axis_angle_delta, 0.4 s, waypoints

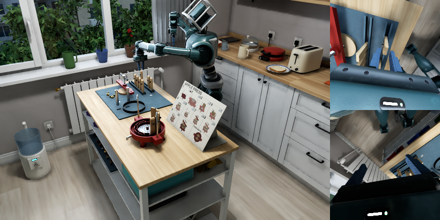R 248 -151 360, -1 0 -100, -1 100 0, 110. L 526 -79 154, 0 0 -100, -87 -50 0, 25. Base. Camera 315 2151 1000, 0 -87 -49, -100 0 -1

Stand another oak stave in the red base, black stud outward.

right position: 0.0 0.0 0.0
left position: 0.0 0.0 -3.3; rotation: -0.22 -0.97 0.07 0.5
